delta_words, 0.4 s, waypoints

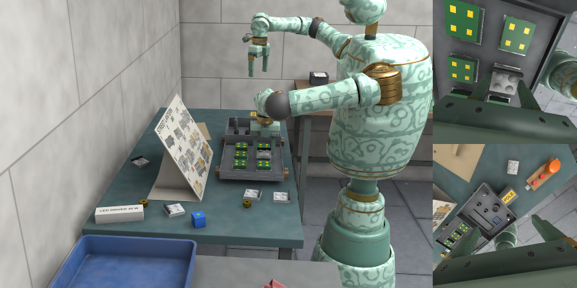R 186 483 1983, -1 100 0, 57 1 82, 110. L 186 712 1615, 0 100 0, 100 0 -8, 55. Base. Camera 792, 0 39 92, 100 0 0

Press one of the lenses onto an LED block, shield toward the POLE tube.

R right 0 L up 3 open 15 B500500500
